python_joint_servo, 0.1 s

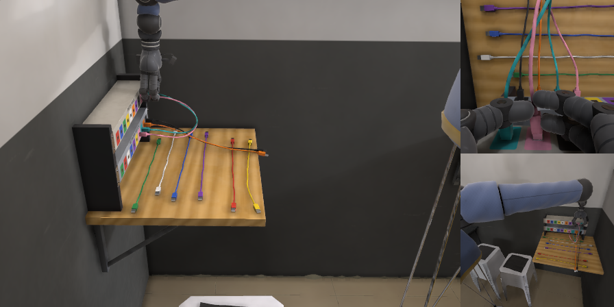R joints 88 53 -106 50 -74 8 3, 869 -753 1059, 4 -3 -100, 7 100 -2, 2, tips 0 -15 158, 15 4 160, -15 15 161. Torso joints 932. Base. Camera 593 594 1557, 0 -88 -47, -100 -1 1
arm.servo_j([1.543, 0.920, -1.847, 0.875, -1.284, 0.145, 0.052])
arm.gripper.move(0.002)
arm.move_thumb(0.000, -0.015, 0.158)
arm.move_index(0.015, 0.004, 0.160)
arm.move_middle(-0.015, 0.015, 0.161)
torso.move(0.932)
base.move(0.000, 0.000, 0.000)

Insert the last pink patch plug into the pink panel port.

arm.servo_j([1.539, 0.908, -1.839, 0.867, -1.291, 0.132, 0.107])
arm.gripper.move(0.000)
arm.move_thumb(0.000, -0.008, 0.154)
arm.move_index(0.015, -0.001, 0.157)
arm.move_middle(-0.015, 0.007, 0.157)
